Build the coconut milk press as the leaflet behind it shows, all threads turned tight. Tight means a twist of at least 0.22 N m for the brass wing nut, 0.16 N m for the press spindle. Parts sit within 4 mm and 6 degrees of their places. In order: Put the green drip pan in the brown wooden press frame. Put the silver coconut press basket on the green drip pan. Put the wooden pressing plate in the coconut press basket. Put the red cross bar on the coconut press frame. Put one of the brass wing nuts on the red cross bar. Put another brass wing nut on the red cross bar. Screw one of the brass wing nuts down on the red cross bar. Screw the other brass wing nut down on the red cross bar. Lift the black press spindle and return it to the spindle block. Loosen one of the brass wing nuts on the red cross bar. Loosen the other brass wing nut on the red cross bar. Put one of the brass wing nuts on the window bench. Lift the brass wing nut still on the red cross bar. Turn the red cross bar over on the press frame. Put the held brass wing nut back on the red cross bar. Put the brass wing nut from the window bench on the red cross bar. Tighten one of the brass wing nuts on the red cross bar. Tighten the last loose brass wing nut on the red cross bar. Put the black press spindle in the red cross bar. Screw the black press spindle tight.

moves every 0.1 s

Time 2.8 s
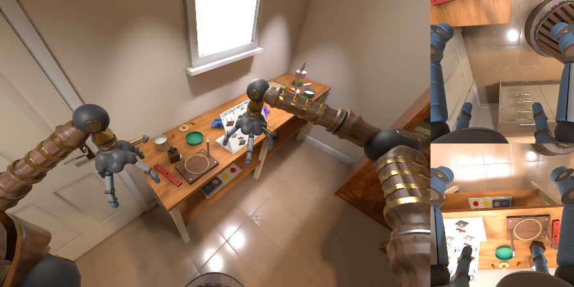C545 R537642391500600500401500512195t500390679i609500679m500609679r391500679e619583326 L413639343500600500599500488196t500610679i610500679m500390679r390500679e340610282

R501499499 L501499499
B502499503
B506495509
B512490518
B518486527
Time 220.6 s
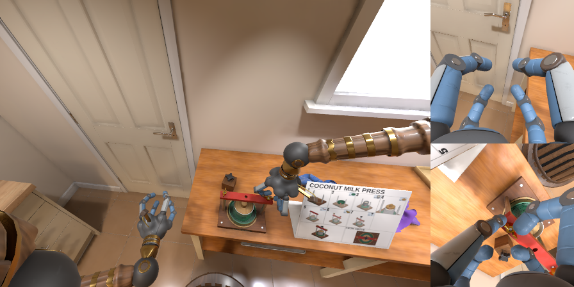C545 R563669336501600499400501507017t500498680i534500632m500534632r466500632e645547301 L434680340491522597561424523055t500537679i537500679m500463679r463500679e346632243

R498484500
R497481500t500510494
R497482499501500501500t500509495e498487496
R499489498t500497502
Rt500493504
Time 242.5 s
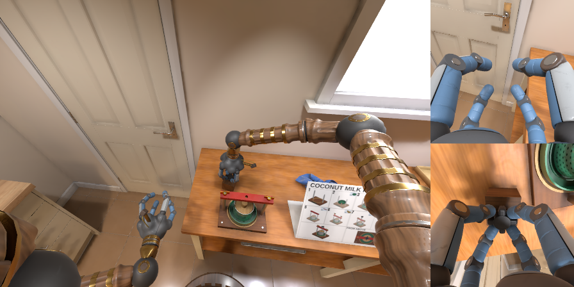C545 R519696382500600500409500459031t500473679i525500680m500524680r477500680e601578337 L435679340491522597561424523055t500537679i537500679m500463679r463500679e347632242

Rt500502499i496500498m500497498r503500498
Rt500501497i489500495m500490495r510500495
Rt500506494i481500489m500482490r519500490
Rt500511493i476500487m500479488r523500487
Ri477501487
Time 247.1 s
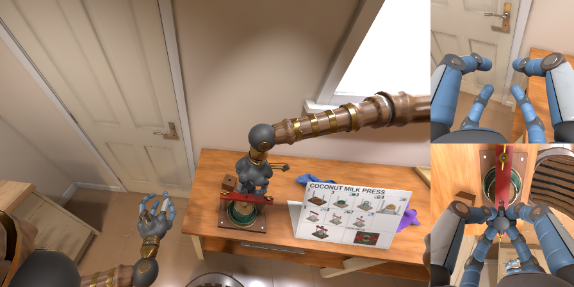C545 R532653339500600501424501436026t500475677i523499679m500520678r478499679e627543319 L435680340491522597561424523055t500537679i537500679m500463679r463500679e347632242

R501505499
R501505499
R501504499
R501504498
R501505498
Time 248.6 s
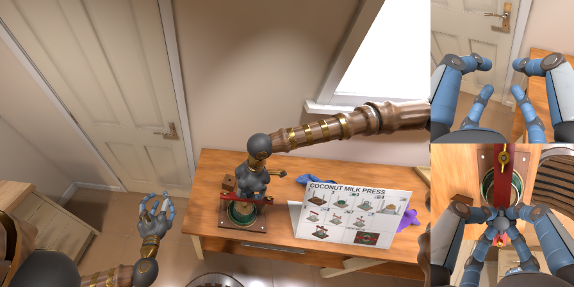C545 R533662339500600501424501436026t500475677i523499679m500520678r478499679e626549321 L435680340491522597561424523055t500537679i537500679m500463679r463500679e347632242

R500503499
R501501498
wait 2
Rt500504498i487500493m500492495r513500493
R501499499t500499500i499500500m500499500r501500500
R501492499i501500500m500501500r499500500
R502485500t500499500i501500500m500501500r499500500e503488496
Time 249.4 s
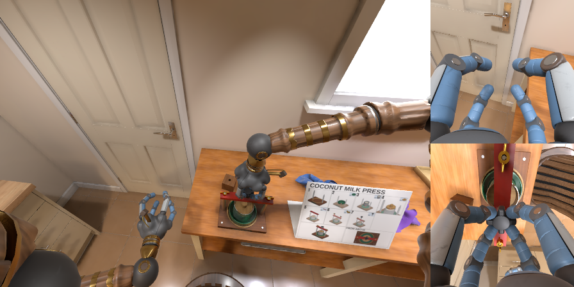C545 R532661339500600501424501436029t500473678i525499680m500521679r477499680e626549321 L435680340491522597561424523055t500537679i537500679m500463679r463500679e347632242

R507481504t500498500i501500499m500502499r498500499e507484492
R513482509t500497500i502500499m500502499r498500499
R514487511499500500500t500495501i508501500m500509501r491501500
R512493509m500509501
R507497505t500498501
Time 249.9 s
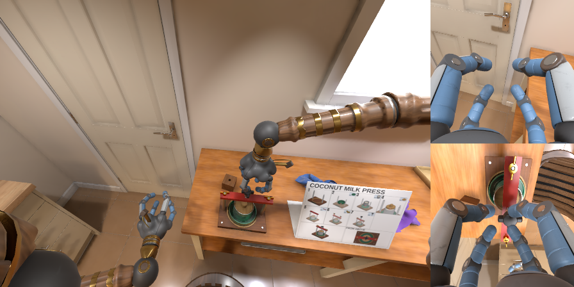C545 R538653344500600500424500436040t500469678i530499679m500528679r470499679e630543317 L435680340491522597561424523055t500537679i537500679m500463679r463500679e347632243

Rm500504500
R500500499500500500500
R500500498
hold
hold
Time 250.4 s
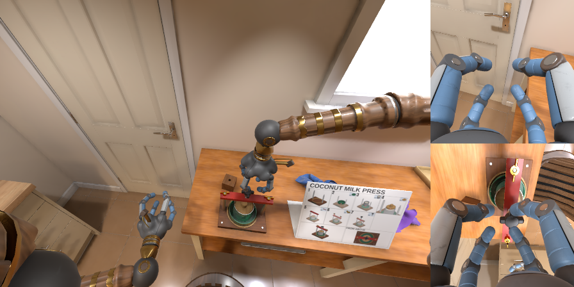C545 R538653344500600500423500436044t500468679i532499679m500532679r468499679e630543316 L435680340491522597561424523055t500537679i537500679m500463679r463500679e347632242

Rt500503500i500501501m500500501r500501501
Rt500517500i499502504m500500505r501501504
Rt500541493i498504506m499506510r502502507
Rt500550485i498504508m499505510r502503508
Rt500542482i499504506m499497505r501503506
Rr503502502
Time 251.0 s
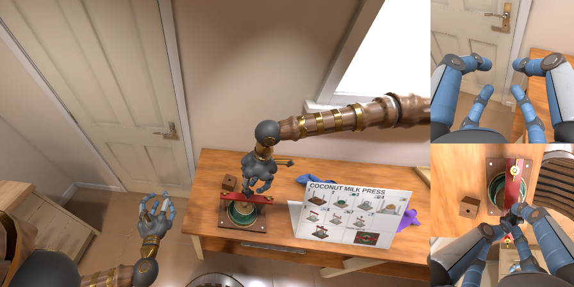C545 R538653344500600500423500436001t500518667i533504688m499538690r467503688e630543316 L435680340491522597561424523055t500537679i537500679m500463679r463500679e347632242

Ri496501500m500494500r505501500
Rt500501499i495500498m500496499r505500498
Rt500497502i490498490m500493491r514499488
Rt500492506i496496472m501492472r503498470
Rt500478515i504496453m501499451r497497453
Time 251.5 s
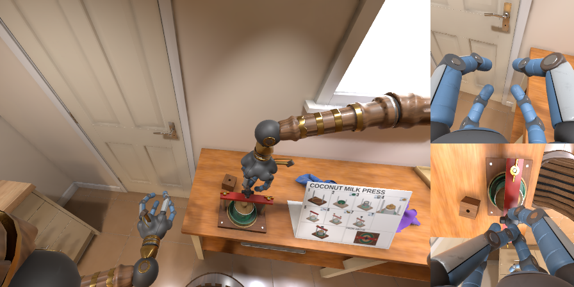C545 R538653344500600500423500436000t500524663i521503678m499529682r483503676e630543316 L435680340491522597561424523055t500537679i537500679m500463679r463500679e347632242

Rt500478515i514497454m501505451r483497456
Rt500478514i512498474m500500465
Rt500492504i508499492m500503484
Rt500496502i504500496m500503496r496500497
Ri502500497m500502496
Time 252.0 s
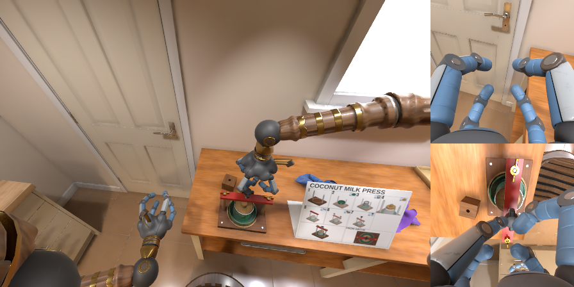C545 R538653344500600500423500436013t500501678i533500634m500533633r466500632e630543316 L435680340491522597561424523055t500537679i537500679m500463679r463500679e347632242

R501504499
R501513498
R501518498e497511505
R501516499
R501510492500501501500
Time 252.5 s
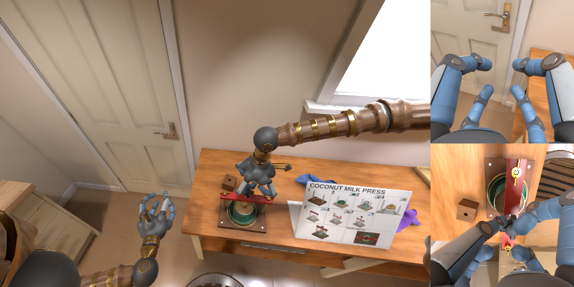C545 R538661344500600500423500436015t500500679i534500632m500535632r466500632e630547318 L435679340491522597561424523055t500537679i537500679m500463679r463500679e347632242

R504505478500502501500
R499501471500503500500
R487499473500504500500e490500508
R476499484500503500500
R471500499500503500500
